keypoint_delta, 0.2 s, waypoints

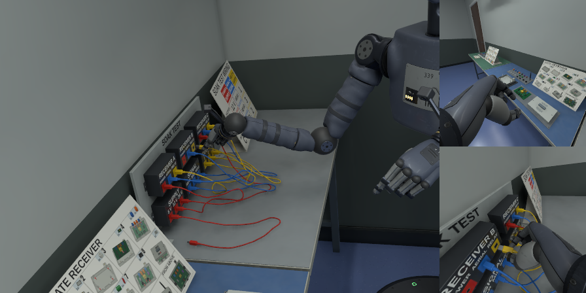R -170 776 1657, -68 71 15, 21 -1 98, 2, tips 15 34 124, 16 58 125, 7 45 63, -10 43 56, -22 42 51. L 251 569 903, -61 75 27, 59 21 78, 11, tips 15 -28 124, 15 -65 126, 6 -43 74, -10 -40 66, -22 -39 59. Base. Camera 953, -6 43 90, 99 15 0

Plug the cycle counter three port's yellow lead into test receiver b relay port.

R512495504499498492495499483t502522491i505478490m500500501r500499500l500500500 L500500500503501503498499496t500500500i500500500m500500500r500500500l500500500 B500500500
